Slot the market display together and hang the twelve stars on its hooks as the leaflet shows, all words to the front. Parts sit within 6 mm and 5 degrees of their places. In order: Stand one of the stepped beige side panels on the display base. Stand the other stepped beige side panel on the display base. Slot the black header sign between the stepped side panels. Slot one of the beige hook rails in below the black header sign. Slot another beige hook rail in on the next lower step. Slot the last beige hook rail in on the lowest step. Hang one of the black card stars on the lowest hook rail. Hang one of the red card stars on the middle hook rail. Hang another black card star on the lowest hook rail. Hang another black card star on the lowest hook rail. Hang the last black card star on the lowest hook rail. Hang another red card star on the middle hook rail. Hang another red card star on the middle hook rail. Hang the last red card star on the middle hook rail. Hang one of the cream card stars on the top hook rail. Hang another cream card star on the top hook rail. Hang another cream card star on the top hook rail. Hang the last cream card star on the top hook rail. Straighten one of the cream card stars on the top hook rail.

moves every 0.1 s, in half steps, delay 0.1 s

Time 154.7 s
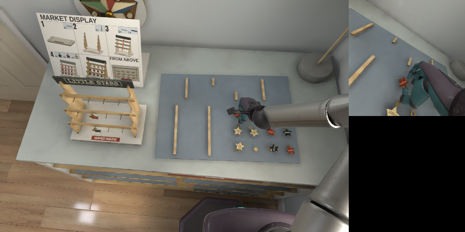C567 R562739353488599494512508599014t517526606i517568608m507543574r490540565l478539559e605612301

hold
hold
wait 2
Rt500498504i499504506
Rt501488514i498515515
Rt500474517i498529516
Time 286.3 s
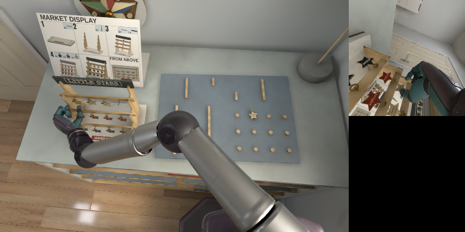C567 R400701346503530595400495504015t515526625i515568625m506543574r490540566l478539560e499633298

hold
Rt500505500i500496500
hold
Rt500505500i500496500
Rt500504500i501496500
Rt500501500i500499500
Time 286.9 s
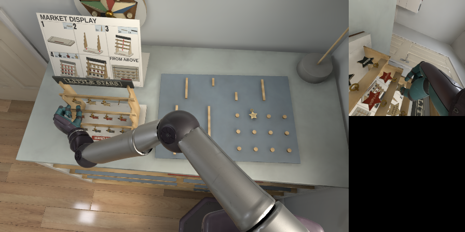C567 R400701346502530595400495504008t515531625i515564625m506544574r490540566l478539560e499633298

Rt500505499i500495499m500500498r500500498l501500499
Rt500501500i500498500m499500500r499500500l501500500
Rt500503499i500497499m500500499r500500499
Rt500499500i500502500m500500501r500500501
Ri500500501
Ri500500501
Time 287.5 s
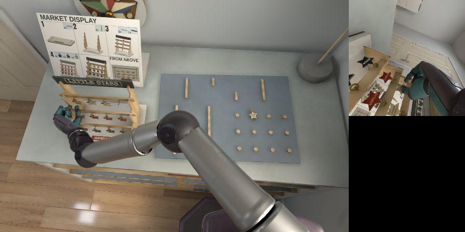C567 R400701346502530595400495504002t515535624i516561625m506544574r490540566l479539559e499633298

Rt500499500i500499500
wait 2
R506496507500508502500
R510494516499516504500
R510494518499516504500
R507494515
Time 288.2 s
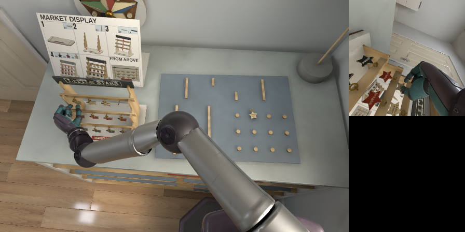C567 R400701348505531595400494507003t515534624i516560625m506544574r490540566l479539560e499633297

R504496509
R504496507
hold
hold
hold
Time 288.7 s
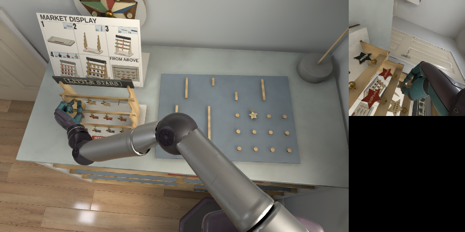C567 R401701350509531595401493512003t515534624i516560625m506544574r490540566l479539560e499634297

R501498496
R501498494
R502498491
R502498489
R502496489
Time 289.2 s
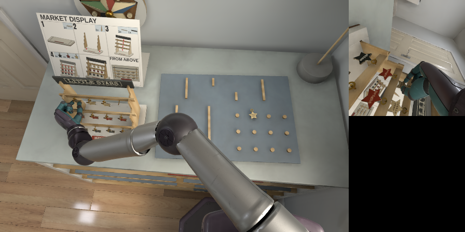C567 R401701350509531595401493512003t515534624i516560625m506544574r490540566l479539560e498634297

R502496489
R502496489
R501498485
R500498484
R501498485
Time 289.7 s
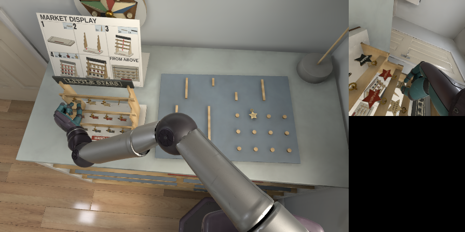C567 R401701348509531595401493512003t515534624i516560625m506544574r490540566l479539560e498633297

hold
hold
hold
R502494489
R501492479
R503486460e498492498
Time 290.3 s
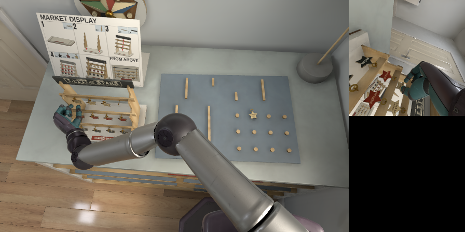C567 R401701347509531595401493512003t515534624i516560625m506544574r490540566l479539560e498633296

R514486445500502502500e500490502
R545494447
R573506461501502504500
R580512498
R565512532
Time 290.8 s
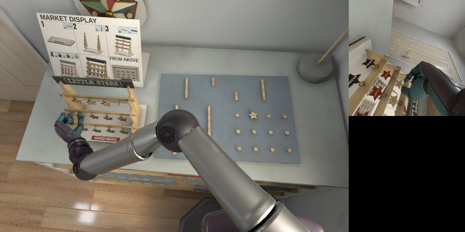C567 R406699338509531595401492512003t515534624i516560625m506544574r490540566l479539560e500630298

R540504548
R520502543e520506514
R509498529
R506498515
R504496507
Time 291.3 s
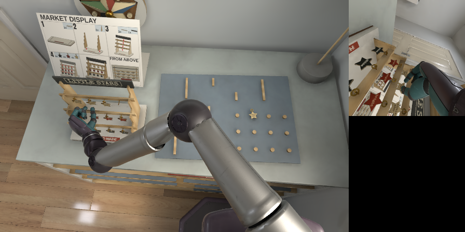C567 R414701345509531595401492513003t515534624i516560625m506544574r490540566l479539560e506629303

hold
hold
hold
R504496507
R507494515
R508494519
